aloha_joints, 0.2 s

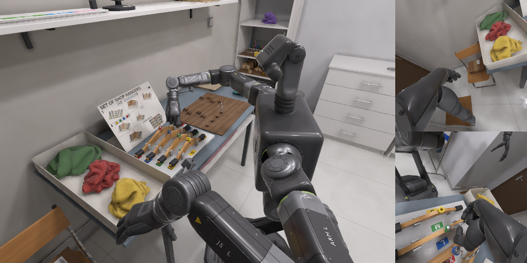R joints 97 57 -98 82 130 -81 -86, 468 -287 174, 0 0 -100, -27 96 0, 10, tips 18 29 106, 18 65 108, 6 44 74, -10 40 66, -21 39 60. L joints 66 101 -42 131 87 -71 36, 356 382 293, 0 0 -100, -100 0 0, 96, tips 15 12 123, 21 -106 124, 4 -106 125, -13 -107 122, -28 -104 102. Torso joints 250. Base. Camera 185 653 806, 15 -81 -57, -98 -18 0
[1.144, 1.764, -0.727, 2.291, 1.511, -1.232, 0.625, 1.00, 0.015, 0.012, 0.123, 0.021, -0.106, 0.124, 0.004, -0.106, 0.125, -0.013, -0.107, 0.122, -0.028, -0.104, 0.102, 1.700, 1.003, -1.706, 1.424, 2.262, -1.410, -1.508, 0.10, 0.018, 0.029, 0.106, 0.018, 0.065, 0.108, 0.006, 0.044, 0.074, -0.010, 0.040, 0.066, -0.021, 0.039, 0.060, 0.250, 0.000, 0.000, 0.000]

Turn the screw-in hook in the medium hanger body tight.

[1.144, 1.764, -0.727, 2.290, 1.511, -1.232, 0.625, 1.00, 0.015, 0.012, 0.123, 0.021, -0.106, 0.124, 0.004, -0.106, 0.125, -0.013, -0.107, 0.122, -0.028, -0.104, 0.102, 1.698, 1.001, -1.706, 1.419, 2.263, -1.412, -1.512, 0.10, 0.018, 0.029, 0.106, 0.018, 0.064, 0.108, 0.006, 0.044, 0.075, -0.010, 0.040, 0.066, -0.021, 0.039, 0.060, 0.251, 0.000, 0.000, 0.000]
